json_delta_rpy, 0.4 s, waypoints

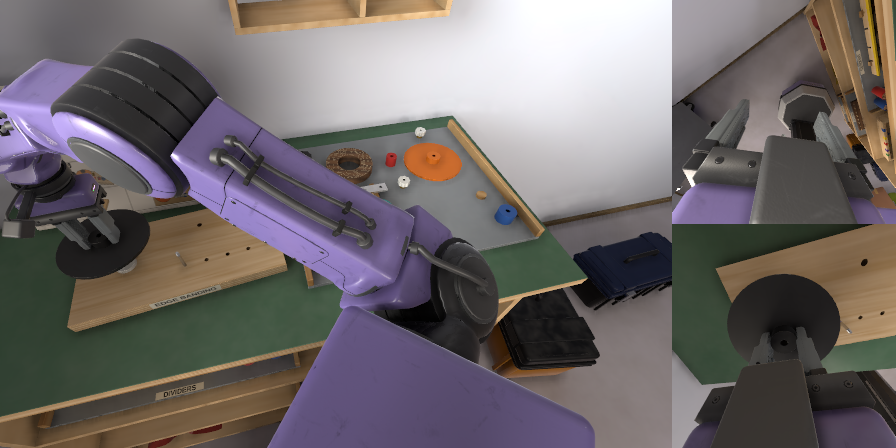R 625 -174 923, 0 0 -100, -71 -71 0, 35. L 428 277 950, 0 0 -100, 0 -100 0, 94. Base. Head -62 51. Camera 86 -68 1385, 30 -56 -77, -88 -47 0

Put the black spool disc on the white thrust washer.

{"right": {"position": {"x": -0.2, "y": 1.2, "z": -9.0}, "rotation": {"roll": -0.1, "pitch": 0.0, "yaw": 0.0}, "grip": 0.27}, "left": {"position": {"x": -0.2, "y": 0.1, "z": 0.1}}}
